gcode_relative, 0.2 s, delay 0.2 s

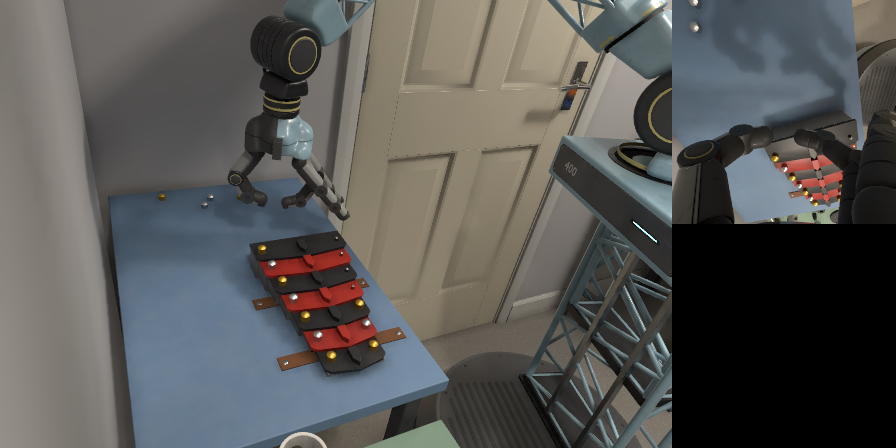R 706 -93 100, 2 0 -100, -100 9 -2, 24, tips 0 -25 158, 30 118 163, 0 22 160, -30 124 157. Camera 743 665 555, -17 -83 -54, -99 13 11

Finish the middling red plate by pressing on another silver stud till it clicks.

G91 G1 X32.0 Y-45.1 Z-3.7 A-2.1 B0.9 C-6.1 S24.6
